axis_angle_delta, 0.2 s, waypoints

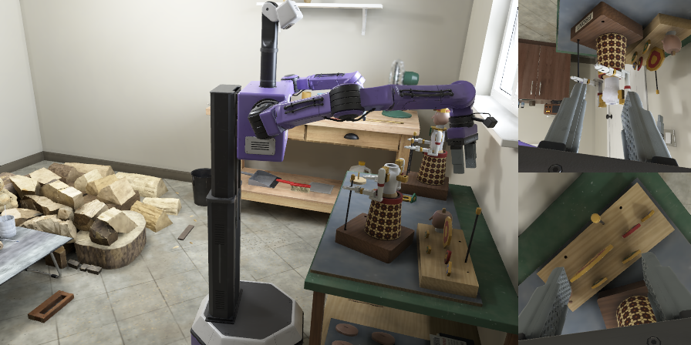R 681 -339 360, 19 -16 -97, -67 -74 -1, 70. L 426 217 378, 7 -77 -64, 99 -3 15, 36. Base. Camera 193 -1574 750, -10 93 -34, 99 11 3

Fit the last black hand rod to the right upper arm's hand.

right position: 3.1 -1.6 -5.0; rotation: -0.21 -0.15 0.97 8.5
left rotation: -0.58 0.48 -0.65 0.1
base: 0.0 0.0 0.0
